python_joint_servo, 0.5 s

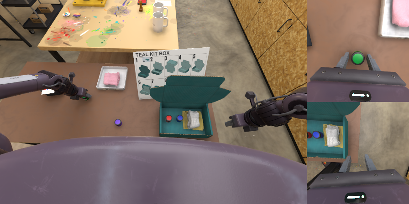R joints 87 98 -110 131 -64 -19 110, 307 -361 172, 14 0 -99, 16 -99 2, 42. L joints 76 62 -123 73 -30 2 -75, 498 472 24, 26 0 -97, -1 -100 0, 55. Torso joints 828. Base. Camera 117 3 739, 45 2 -89, 5 -100 0
right.servo_j([1.510, 1.711, -1.921, 2.295, -1.120, -0.334, 1.913])
right.gripper.move(0.042)
left.servo_j([1.321, 1.085, -2.143, 1.267, -0.519, 0.033, -1.304])
left.gripper.move(0.055)
torso.move(0.828)
base.move(0.000, 0.000, 0.000)

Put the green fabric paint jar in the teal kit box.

left.servo_j([1.322, 1.085, -2.142, 1.268, -0.522, 0.032, -1.304])
left.gripper.move(0.001)
